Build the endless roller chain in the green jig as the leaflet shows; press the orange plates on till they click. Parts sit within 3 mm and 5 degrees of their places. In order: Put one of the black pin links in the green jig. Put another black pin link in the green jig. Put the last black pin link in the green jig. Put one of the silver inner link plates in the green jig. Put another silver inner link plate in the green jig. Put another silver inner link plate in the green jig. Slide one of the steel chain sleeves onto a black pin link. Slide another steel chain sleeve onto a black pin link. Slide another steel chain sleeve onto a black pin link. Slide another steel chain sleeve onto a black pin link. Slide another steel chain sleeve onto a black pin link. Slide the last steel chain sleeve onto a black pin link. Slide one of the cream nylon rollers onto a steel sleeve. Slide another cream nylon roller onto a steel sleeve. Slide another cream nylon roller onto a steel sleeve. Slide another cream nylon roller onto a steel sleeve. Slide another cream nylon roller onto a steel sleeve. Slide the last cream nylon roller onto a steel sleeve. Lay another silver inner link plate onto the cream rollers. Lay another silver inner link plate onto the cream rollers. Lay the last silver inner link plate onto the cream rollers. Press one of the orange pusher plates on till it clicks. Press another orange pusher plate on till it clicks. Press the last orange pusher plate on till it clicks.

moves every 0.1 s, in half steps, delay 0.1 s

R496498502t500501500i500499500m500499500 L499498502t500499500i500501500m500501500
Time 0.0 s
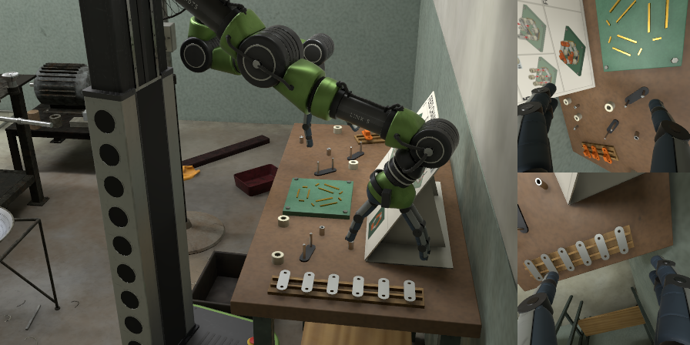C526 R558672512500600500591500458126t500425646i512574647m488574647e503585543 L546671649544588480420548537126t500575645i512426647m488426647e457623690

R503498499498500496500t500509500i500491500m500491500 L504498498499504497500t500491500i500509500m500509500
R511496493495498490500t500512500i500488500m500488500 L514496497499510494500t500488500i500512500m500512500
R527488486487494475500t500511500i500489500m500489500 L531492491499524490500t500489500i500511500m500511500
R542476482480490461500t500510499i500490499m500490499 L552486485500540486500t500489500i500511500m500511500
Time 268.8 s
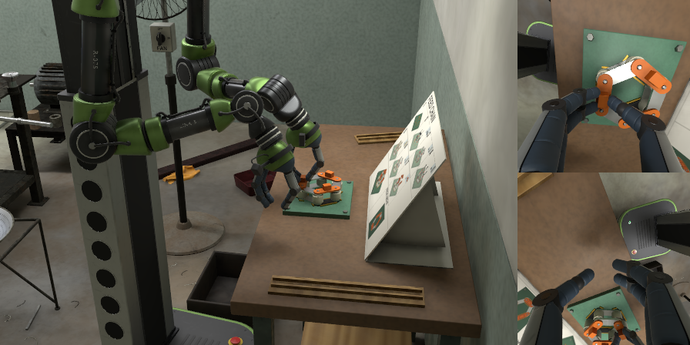C526 R506682575500600500414500551026t500478645i512521646m488521646e405637574 L525689622501600500599499483008t500512645i512487646m488486646e453637692

L499516502
L499520502
L499524502
L499528502t500479489i500517494m500516494
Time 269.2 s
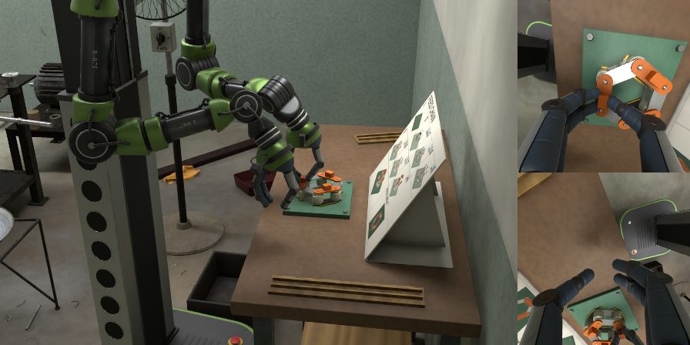C526 R505682575500600500414500551026t500478645i512521646m488521646e405637574 L525689622501600500599499483007t500512644i512487645m488487645e453637691

L499532502
L499536502
L503500499
L502500501
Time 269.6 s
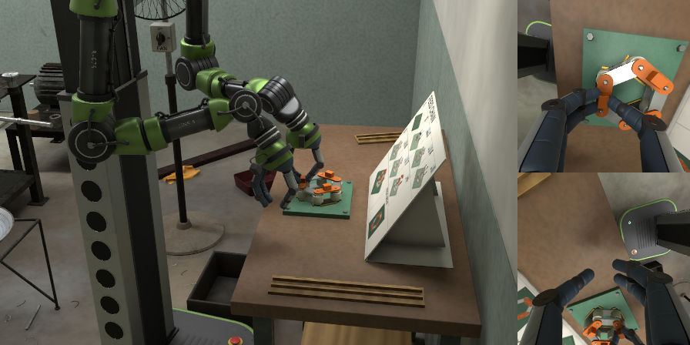C526 R505682576500600500414500551026t500478645i512521646m488521646e405637574 L525690622501600500599499483007t500512644i512488645m488487645e453637691

hold
hold
hold
hold
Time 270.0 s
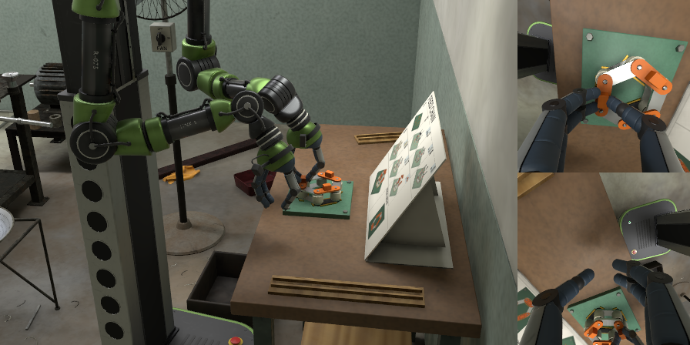C526 R506682575500600500414500551026t500478645i512521646m488521646e405637574 L525689621500600500599500483008t500512644i512487646m488487646e453638691

L496502502t500483492i500514495m500513495
Lt500493497i500505498m500505498
Lt500501500i500499500m500499500
Lt500502500i500498500m500498500
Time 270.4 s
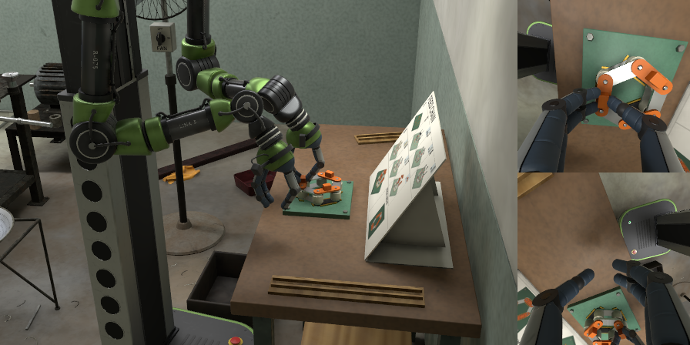C526 R506682575500600500414500551026t500478645i512521646m488521646e405637574 L525689622500600500599500483010t500513645i512487646m488486646e453637692

Lt500502500i500497500m500497500
Lt500503500i500496500m500496500
Lt500506500i500495500m500495500
L500496500t500506501m500497501
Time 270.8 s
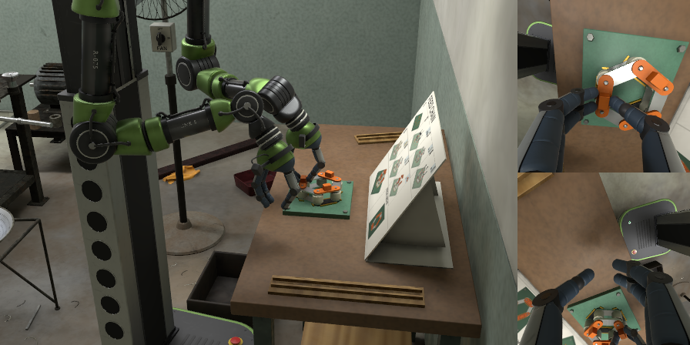C526 R506682575500600500414500551026t500478645i512521646m488521646e405637574 L525690622500600500599500483016t500516645i512483646m488483646e453637692

L500486500i500497501m500498501
L496472502
L484450514
L469432530
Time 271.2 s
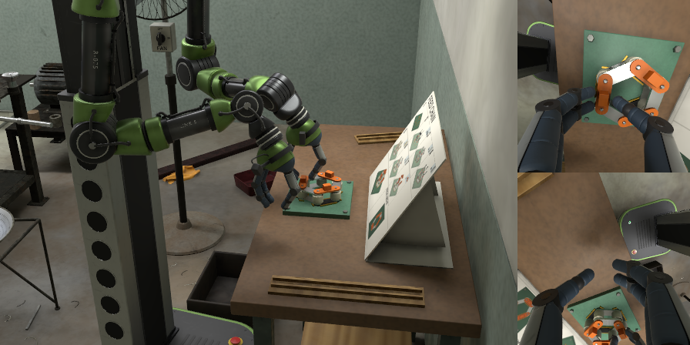C526 R506682575500600500414500551026t500478645i512521646m488521646e405637574 L524686622501600500599499483024t500521646i512479647m488480647e453637692

L449426551
L435430566t500504500i500497500m500496500
L431442568
L441452560t500503500i500497500
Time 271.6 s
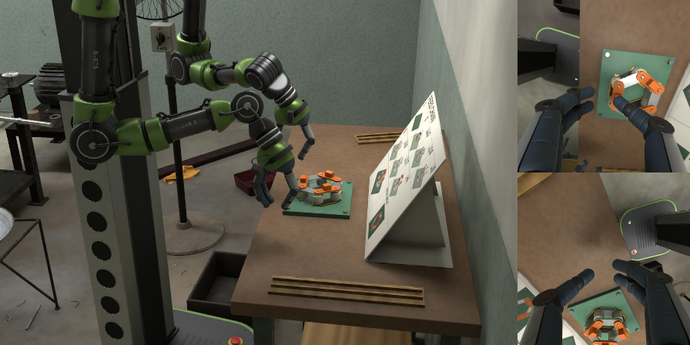C526 R506682575500600500414500551026t500478645i512521646m488521646e405637574 L515674632501600500599499483029t500524646i512478647m488478647e445634702

L457466542
L474478526
L485490512
hold
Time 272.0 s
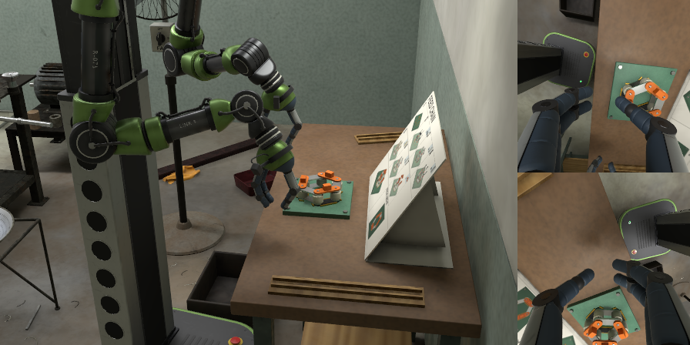C526 R506682575500600500414500551026t500478645i512521646m488521646e405637574 L509669638501600500599499483032t500525646i512476647m488476647e441631708

hold
hold
hold
hold
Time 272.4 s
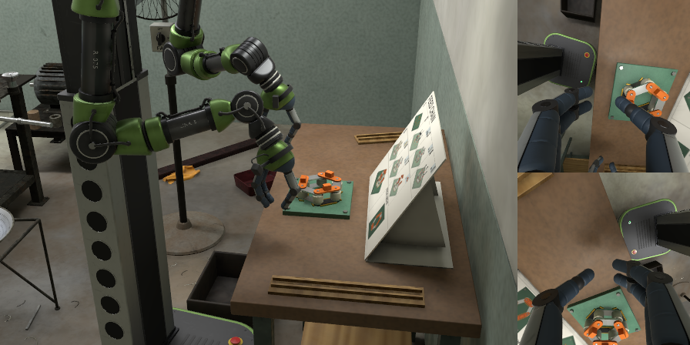C526 R506682575500600500414500551026t500478645i512521646m488521646e405637574 L509669638501600500599499483032t500525646i512476647m488476647e442631709

hold
hold
hold
hold
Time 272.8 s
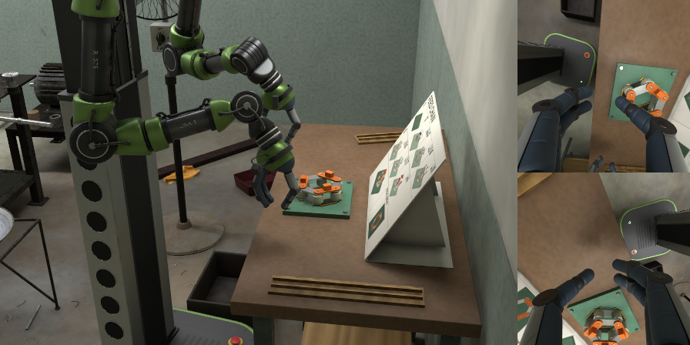C526 R506682575500600500414500551026t500478645i512521646m488521646e405637574 L509669638501600500599500483032t500525646i512476647m488476647e442631709

done
